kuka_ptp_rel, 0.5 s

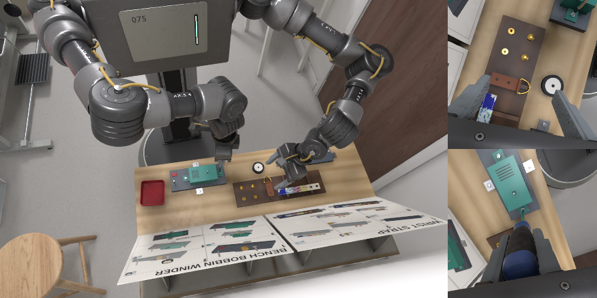R joints 100 -16 -106 95 -71 8 126, 391 98 175, 0 0 -100, -97 25 0, 29. L joints 63 54 -75 107 -68 -1 -131, 462 266 95, 1 -42 -91, -100 -2 0, 82. Torso joints 771. Base. Camera 753 -26 1002, -41 15 -90, 24 97 5

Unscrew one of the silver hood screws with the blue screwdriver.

R: PTP_REL {A1 0.07, A2 -0.52, A3 -2.14, A4 -0.48, A5 2.22, A6 0.05, A7 -15.72}
R: GRIP(1.5)
L: PTP_REL {A1 0.00, A2 -0.03, A3 -0.01, A4 -0.19, A5 0.00, A6 0.08, A7 -0.13}
